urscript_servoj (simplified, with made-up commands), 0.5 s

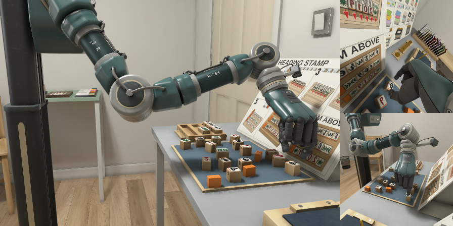R joints 29 26 -3 80 -9 -95 66, 581 -430 62, 1 1 -100, 26 -97 -1, 17, tips 15 24 124, 15 69 126, 7 44 74, -10 40 66, -21 39 59. Torso joints 727. Base. Camera 196 -936 263, 19 96 -20, 98 -19 0
servoj([0.5128, 0.4530, -0.0479, 1.4012, -0.1641, -1.6639, 1.1452])
rq_move(209)
set_thumb([0.015, 0.024, 0.124])
set_index([0.015, 0.069, 0.126])
set_middle([0.007, 0.044, 0.074])
set_ring([-0.010, 0.040, 0.066])
set_little([-0.021, 0.039, 0.059])
set_torso([0.727])
set_base([0.000, 0.000, 0.0000])

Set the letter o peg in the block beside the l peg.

servoj([0.5016, 0.4452, -0.0545, 1.3772, -0.1752, -1.6284, 1.1593])
rq_move(205)
set_thumb([0.015, 0.023, 0.124])
set_index([0.015, 0.070, 0.126])
set_middle([0.006, 0.044, 0.073])
